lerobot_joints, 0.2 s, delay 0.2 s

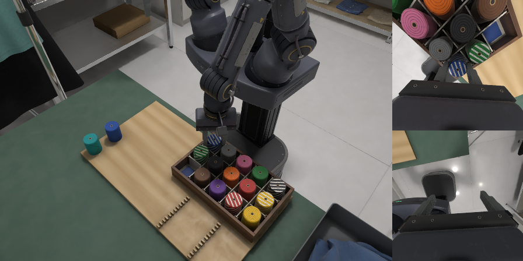R joints -10 -13 -13 121 -24 73 5, 281 -301 261, 0 0 -100, 0 -100 0, 110. L joints -26 35 -34 118 -2 31 49, 394 217 72, 0 0 -100, 76 -65 0, 44. Torso joints 501. Base. Camera 806 611 780, -43 -49 -76, -75 66 -1
{"right_j1.pos": -10.1, "right_j2.pos": -13.4, "right_j3.pos": -12.6, "right_j4.pos": 120.9, "right_j5.pos": -24.1, "right_j6.pos": 73.0, "right_j7.pos": 5.1, "right_grip.pos": 100, "left_j1.pos": -26.3, "left_j2.pos": 34.6, "left_j3.pos": -34.3, "left_j4.pos": 118.2, "left_j5.pos": -2.1, "left_j6.pos": 31.0, "left_j7.pos": 48.5, "left_grip.pos": 40, "t1.pos": 501.1, "forward.pos": 0.0, "left.pos": 0.0, "turn_left.pos": 0.0}

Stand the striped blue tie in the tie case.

{"right_j1.pos": -10.1, "right_j2.pos": -13.3, "right_j3.pos": -12.6, "right_j4.pos": 120.8, "right_j5.pos": -24.1, "right_j6.pos": 72.9, "right_j7.pos": 5.1, "right_grip.pos": 100, "left_j1.pos": -26.2, "left_j2.pos": 34.6, "left_j3.pos": -34.3, "left_j4.pos": 118.1, "left_j5.pos": -2.1, "left_j6.pos": 30.9, "left_j7.pos": 48.5, "left_grip.pos": 51, "t1.pos": 501.1, "forward.pos": 0.0, "left.pos": 0.0, "turn_left.pos": 0.0}
